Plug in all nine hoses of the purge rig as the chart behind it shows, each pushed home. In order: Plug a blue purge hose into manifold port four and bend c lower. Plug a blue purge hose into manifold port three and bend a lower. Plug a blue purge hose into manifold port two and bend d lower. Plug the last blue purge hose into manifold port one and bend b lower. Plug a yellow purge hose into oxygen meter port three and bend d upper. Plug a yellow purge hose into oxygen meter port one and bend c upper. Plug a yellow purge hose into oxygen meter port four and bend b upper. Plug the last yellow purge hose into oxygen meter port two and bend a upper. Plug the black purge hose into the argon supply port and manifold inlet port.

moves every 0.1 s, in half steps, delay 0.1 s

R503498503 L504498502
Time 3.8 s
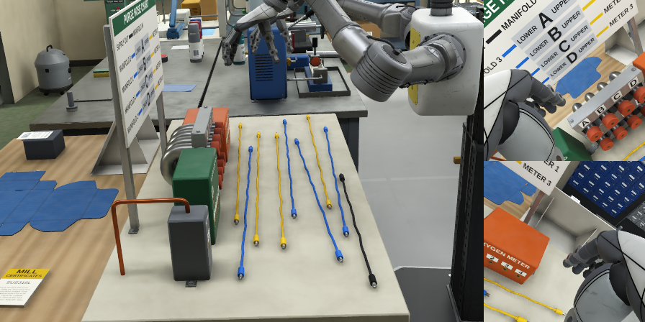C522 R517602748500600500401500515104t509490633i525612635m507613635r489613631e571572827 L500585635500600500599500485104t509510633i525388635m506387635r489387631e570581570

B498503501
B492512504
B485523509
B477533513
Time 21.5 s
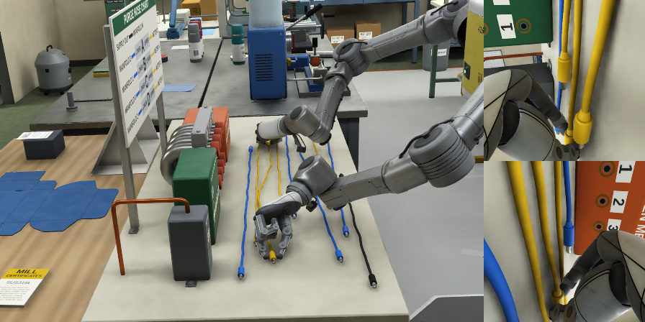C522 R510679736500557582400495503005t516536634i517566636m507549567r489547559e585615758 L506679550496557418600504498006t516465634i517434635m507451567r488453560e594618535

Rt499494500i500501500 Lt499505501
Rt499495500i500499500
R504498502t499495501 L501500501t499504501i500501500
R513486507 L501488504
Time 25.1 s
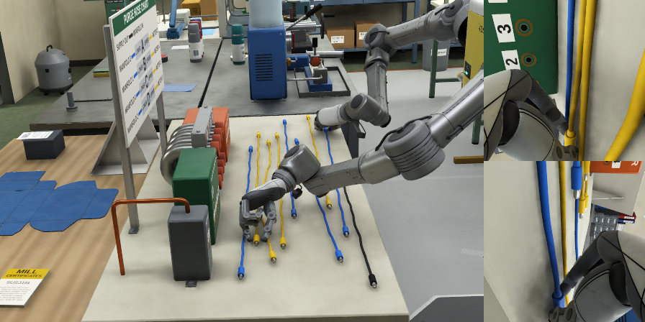C522 R563679763502557582400496505006t516534635i517566636m507546580r489544571e617609792 L497679570494557418600505496005t516466635i517435636m507453580r489456571e585621552

Rt501506500i501495500 Lt501493499i501506500
Rt501507500i500495500 Lt501496499i501502500
R501504501500500500500t501504499i500499500 Lt502483495i502514495m500500498r500500498
Rt502515495i502488496m500500499r500500499 Lt503471489i504525489m500500496r500500497
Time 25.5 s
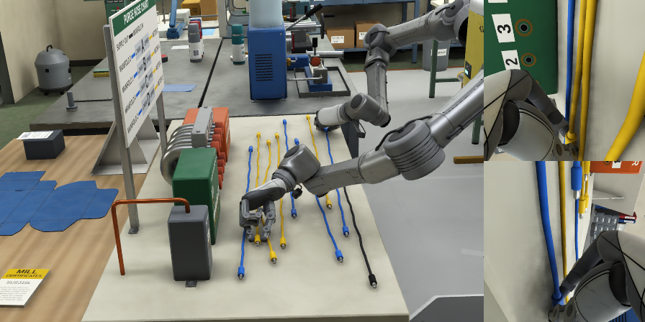C522 R562679763502557582400496505003t516535636i517562636m507547580r489544571e617609792 L497679570494557418600504496004t516465635i517438636m507453580r489456571e584621552

Rt503526490i504477490m500500497r500500497 Lt505463484i506531484r500500497
Rt504535485i506470485m500500496 Lt505463485m500500497r500500497
Rt504533486r500500497 Lt505465485m500500497r500500497
Rt504533486i502470485m500500497r500500497 Lt504465485m500500497r500500497
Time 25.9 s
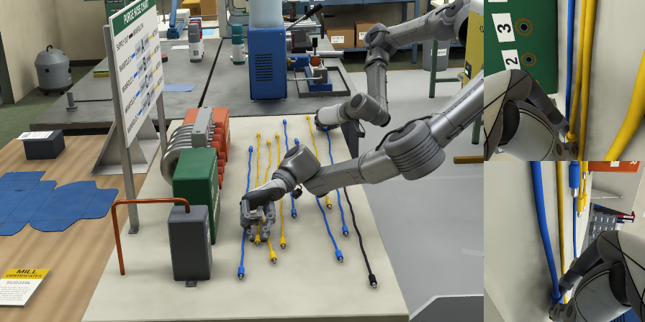C522 R562679763502557582400495505000t516537635i520561636m507547577r489544568e617609792 L497679570494557418600505496001t516463635i518440635m507453576r489456567e584621552

Rt504533486i505470485m500500497r500500497 Lt505465485m500500497r500500497
R501504501t504533486m500500497r500501497 L503504497t505465485m500500497r500499497
R501498507t503533485i506470484m500500497r500501497 L502498496t505465485m500500497r500499497
R501490516t503533485m500500497r500501497 L502490493t505465485m500500497r500499497
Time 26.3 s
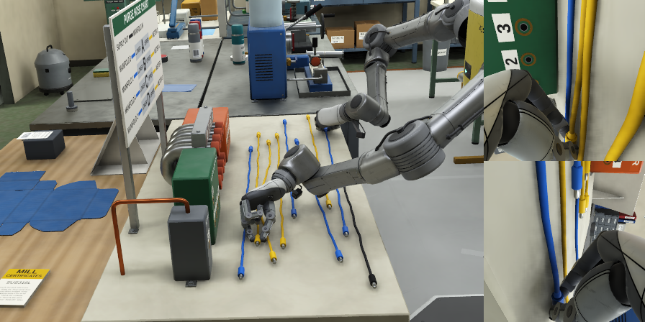C522 R562679763502557582400496505001t516537635i518560636m507547573r489544565e617609792 L497679570494557418600504496001t516463635i518440635m507453572r489456563e584621552

R502482531500498500500t503533486m500500497r500501497e512466519 L502482487t505465485m500500497
R503478547t501525490i504476489m500500497 L505476482t503472490i504523490m500499497r500499498
R502482567t500517495i503484494m500500497r500501498 L506482472500498500500t502481494i502515494
R502492581499498501500t499516495i502485494m500501498r500501498 L505494470t502482494m500499498r500498499
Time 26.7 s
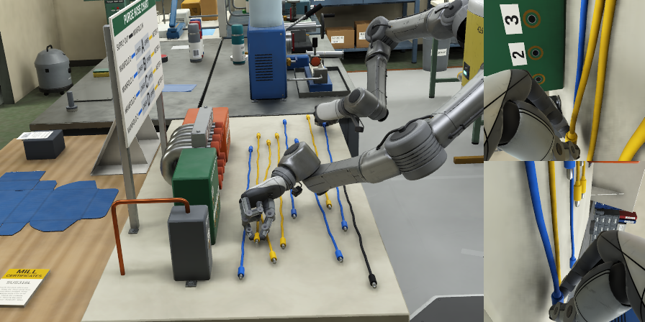C522 R562676771501557582400496504001t516537635i519561636m507547569r489545561e620603796 L497676567494557418600505496001t516463635i518439636m507452568r489454561e585619548

R502504572t499516495r500501499 L504506472500498500500t502482494
R501514554500498500500t500519494i502484494m500502499e519480512 L502514479t502482494i503516494
R500514533t499517494i503485494e507492504 L502516487500498500500t502482494
R500512517t499513496i502488496e500500500 L502514493t501486496i502512496
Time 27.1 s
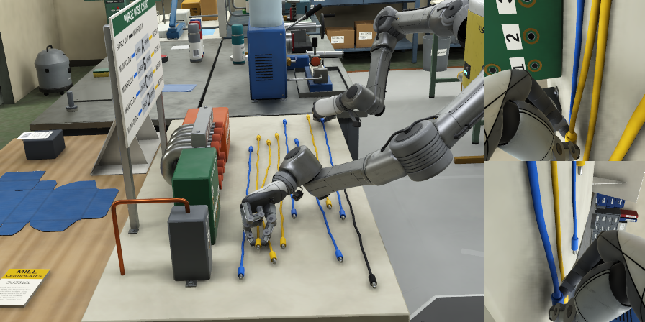C522 R562678786500557582400496503002t516537635i519561636m507549567r489547560e628595801 L498678562496557418600504498002t516463635i518439636m507451567r489453560e587619546

R503508506t500504499i500496499m500499500 L502510496t500495499i500504499
R503504500t500499500i499500500m500499501 L503504497t500501500i499500500
Ri499500500 Li500499500
Rt500499500i500501500 Lt500501500
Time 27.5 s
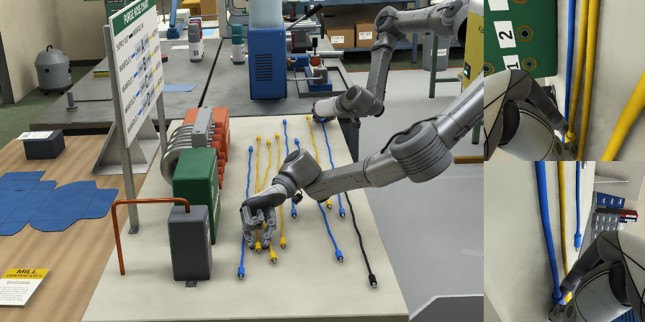C522 R562679787500557582400496503004t516535635i518562636m507548568r489547560e628595801 L498679561496557418600504498004t516464635i517437636m507451567r489453560e587620546

Rt500499500i500501499 Lt500501500i500500499
Rt500497500i500503499 Lt499504500i499498499
Rt499494500i499506499m500500502r500499503 Lt499506499i499494499m500502503r500502503
Rm500500505r500499505 Li499494499m500501508r500501505
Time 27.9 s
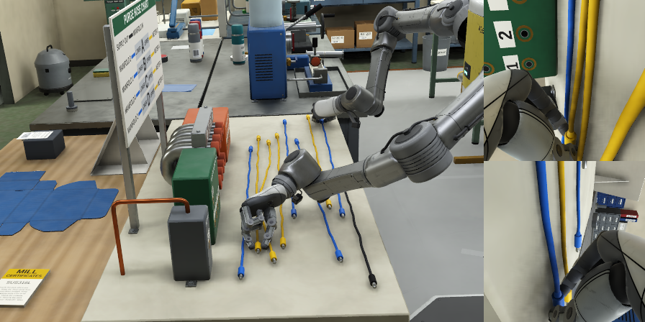C522 R562679787500557582400496503006t516534634i517566635m507548569r489546560e628595801 L498679561496557418600504498006t516466635i517434635m507452568r489453560e587620546

Rt499495500i499503500m500499505r500499506 Li499497500m500501506r500501506
Rm500499508r500499506 Lr500501506
Rr500499505 Li500502500m500500506r500501505
Rm500500505r500498505 Lr500502504
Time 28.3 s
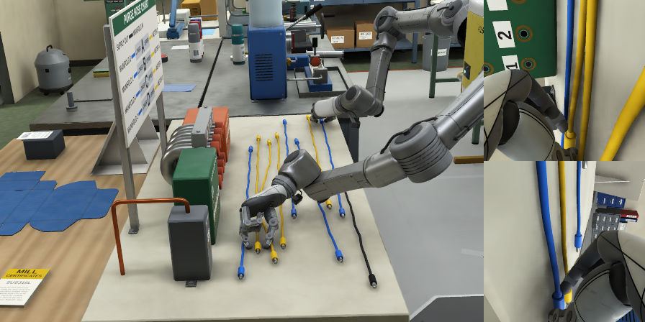C522 R562679787500557582400496503010t516532634i517569635m507547576r489545567e628595801 L498679561496557418600504498010t516468634i516430635m507453573r489455567e587620546

Li500501500m500500505r500501503
Rm500500502 Lm500500502r500501502
Lt500501501
L508494506
L517482515m500499501
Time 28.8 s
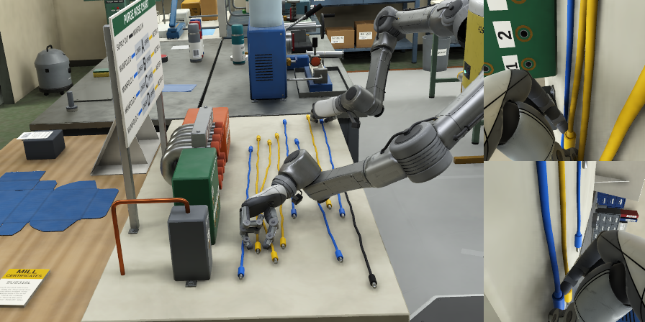C522 R562679787500557582400496503010t516532634i517569635m507547580r489543571e628595801 L498679561496557418600504498010t515468634i516431635m507454579r489457571e587620546

L526464522t500499500e497486491
L534452534t500498500e496482493
L544444544e496484496
Rt500498501 L551438554e493488501
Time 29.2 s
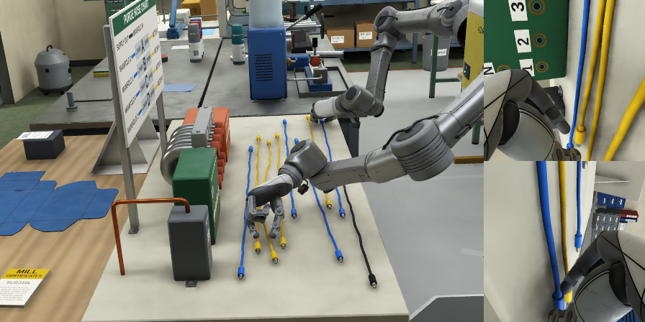C522 R562679787500557582400496503010t515532634i517569635m507547580r489543571e628595801 L503673566495557418600504497010t515469635i516431635m507453580r489457571e587618544

L556440560e491494508
L560444564e488498517
L562458565e487504524
L560474564e485508531
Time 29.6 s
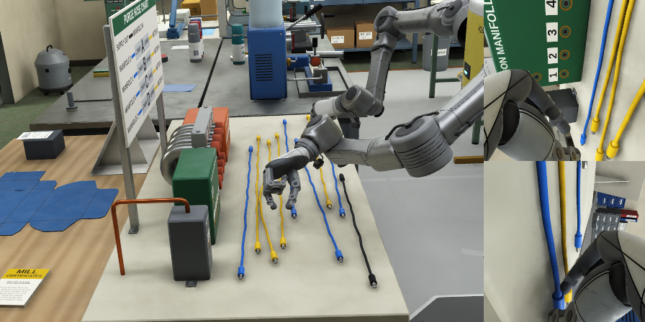C522 R562679787500557582400496503010t515531634i517569635m507547580r489543571e628595801 L515660579495557418600505497009t516467635i516431635m507453580r489457571e586616544

Rt500499500 L558484567500500500500e452438534
L555494564e421364553
L555500553499496499500e423356573
L559506554e439388587
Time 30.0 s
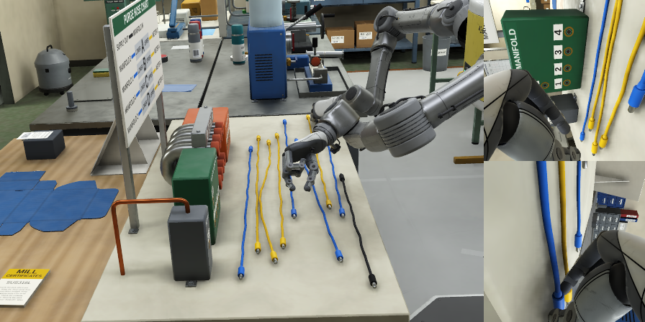C522 R562679787500557582400496503010t515532634i517569635m507547580r489543571e628595801 L527657593493557418600505496009t516467635i516431635m507453580r489457571e576602552

L566514564e452420603
Rt500500501 L563522564e463446606
L554526554e476472591
L541528541e487492573
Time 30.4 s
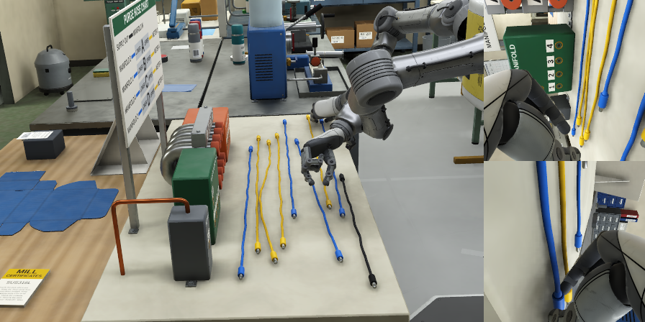C522 R562679787500557582400496503010t515531634i517569635m507547580r489543571e628596801 L540661606495557418600505497009t516467635i516431635m507453580r489457571e566584573

L527526529e491494558
L518518516e495494541
L508506506
Rt500500499
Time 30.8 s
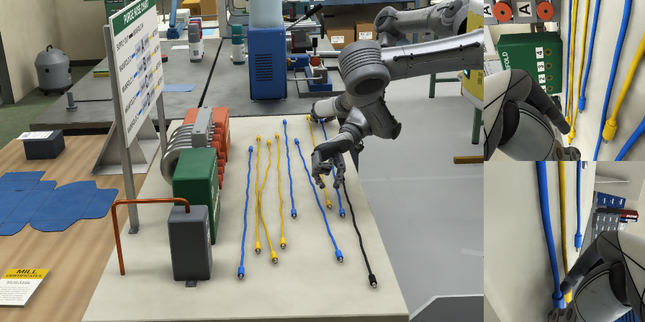C522 R562679787500557582400497503010t515532635i517569635m507547580r489543571e628595801 L547666613495557418600505498009t516467635i516431635m507453580r489457571e563582586

hold
hold
L503510500e500504511
L503524503500498500500e498506524
